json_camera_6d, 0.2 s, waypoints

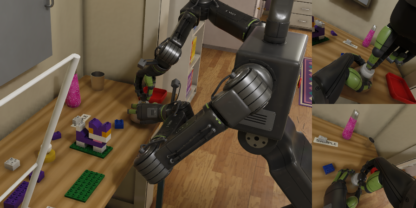R -44 -33 1518, -7 89 45, -61 -39 68, 26, tips 16 26 124, 24 67 125, 6 67 125, -10 40 62, -21 40 55. L -46 19 1540, -17 1 98, 98 -1 17, 56, tips 15 -13 124, 24 -80 125, 6 -88 125, -10 -43 56, -22 -42 51. Base. Camera 771, 7 -88 -46
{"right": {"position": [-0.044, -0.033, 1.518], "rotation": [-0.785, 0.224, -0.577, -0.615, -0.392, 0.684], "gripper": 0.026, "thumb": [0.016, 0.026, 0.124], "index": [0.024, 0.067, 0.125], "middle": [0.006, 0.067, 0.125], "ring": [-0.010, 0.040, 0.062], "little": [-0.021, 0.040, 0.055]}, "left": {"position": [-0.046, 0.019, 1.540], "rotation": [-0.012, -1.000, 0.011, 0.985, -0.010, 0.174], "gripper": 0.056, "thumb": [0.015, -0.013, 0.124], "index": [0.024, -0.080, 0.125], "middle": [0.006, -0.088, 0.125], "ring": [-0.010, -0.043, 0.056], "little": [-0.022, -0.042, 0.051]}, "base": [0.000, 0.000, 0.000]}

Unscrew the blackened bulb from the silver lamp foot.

{"right": {"position": [-0.044, -0.035, 1.518], "rotation": [-0.413, 0.379, -0.828, -0.908, -0.248, 0.339], "gripper": 0.011, "thumb": [0.016, 0.043, 0.120], "index": [0.023, 0.062, 0.124], "middle": [0.006, 0.060, 0.123], "ring": [-0.010, 0.040, 0.059], "little": [-0.021, 0.040, 0.053]}, "left": {"position": [-0.046, 0.019, 1.541], "rotation": [-0.011, -1.000, 0.013, 0.985, -0.008, 0.174], "gripper": 0.042, "thumb": [0.017, -0.049, 0.115], "index": [0.022, -0.060, 0.122], "middle": [0.005, -0.070, 0.123], "ring": [-0.010, -0.043, 0.056], "little": [-0.021, -0.041, 0.051]}, "base": [0.000, 0.000, 0.000]}
